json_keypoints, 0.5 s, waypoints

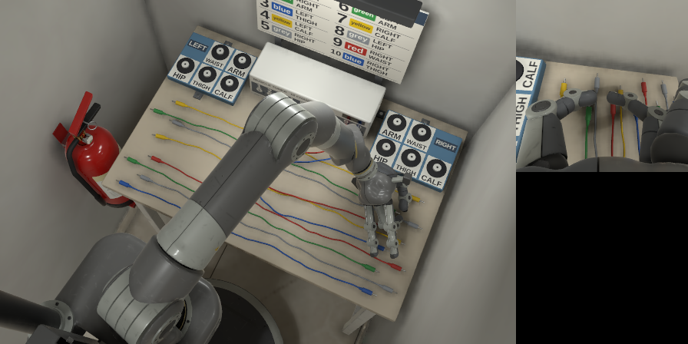R 596 -333 55, -5 -72 -69, -98 -9 16, 15, tips 0 -20 157, 30 125 156, 0 18 160, -30 125 157. Base. Camera 61 -271 1470, 29 21 -93, 52 -85 -3
{"arm": {"points": [601.5, -246.3, 138.4, 613.2, -331.0, 52.4, 578.8, -334.1, 57.9], "thumb": [0.0, -20.5, 157.4], "index": [30.3, 125.2, 156.4], "middle": [0.0, 17.9, 160.2], "ring": [-30.3, 124.7, 157.0]}, "base": [0.0, 0.0, 0.000]}

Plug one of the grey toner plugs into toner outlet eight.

{"arm": {"points": [606.2, -280.0, 97.2, 617.1, -364.1, 10.5, 582.5, -366.8, 15.9], "thumb": [0.0, -18.5, 157.9], "index": [30.3, 125.9, 156.7], "middle": [0.0, 15.9, 160.2], "ring": [-30.3, 124.6, 157.1]}, "base": [0.2, 0.0, 0.000]}
